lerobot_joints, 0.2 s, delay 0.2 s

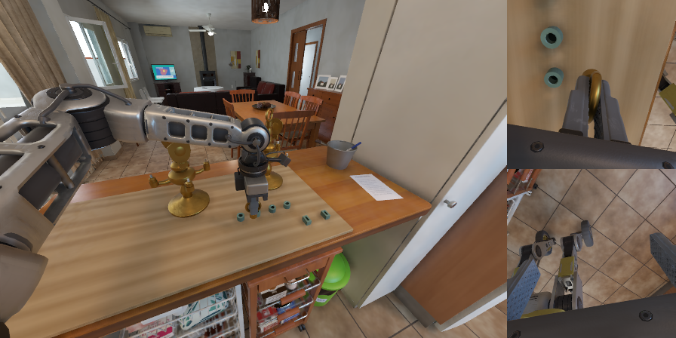R joints 121 72 -96 119 -70 105 -130, 340 -300 217, 0 0 -100, 0 -100 0, 110. L joints 108 38 -110 102 -78 79 1, 442 150 97, 0 0 -100, -86 -51 0, 7. Torso joints 473. Base. Head 20 31. Camera 124 31 429, 80 30 -52, 35 -94 0
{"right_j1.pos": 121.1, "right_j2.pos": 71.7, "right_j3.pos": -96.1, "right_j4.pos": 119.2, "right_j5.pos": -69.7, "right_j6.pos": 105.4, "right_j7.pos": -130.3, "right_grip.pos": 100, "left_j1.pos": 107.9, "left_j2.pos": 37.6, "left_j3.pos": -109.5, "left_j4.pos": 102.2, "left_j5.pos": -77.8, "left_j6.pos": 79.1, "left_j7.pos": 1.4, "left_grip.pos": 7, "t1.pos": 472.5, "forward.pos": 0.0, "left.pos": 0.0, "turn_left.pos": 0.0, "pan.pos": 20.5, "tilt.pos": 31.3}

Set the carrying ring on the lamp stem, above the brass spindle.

{"right_j1.pos": 121.1, "right_j2.pos": 71.7, "right_j3.pos": -96.1, "right_j4.pos": 119.1, "right_j5.pos": -69.6, "right_j6.pos": 105.5, "right_j7.pos": -130.3, "right_grip.pos": 100, "left_j1.pos": 115.1, "left_j2.pos": 43.9, "left_j3.pos": -105.2, "left_j4.pos": 97.5, "left_j5.pos": -72.1, "left_j6.pos": 90.2, "left_j7.pos": -17.2, "left_grip.pos": 0, "t1.pos": 472.2, "forward.pos": 0.0, "left.pos": 0.1, "turn_left.pos": 0.0, "pan.pos": 20.4, "tilt.pos": 31.3}
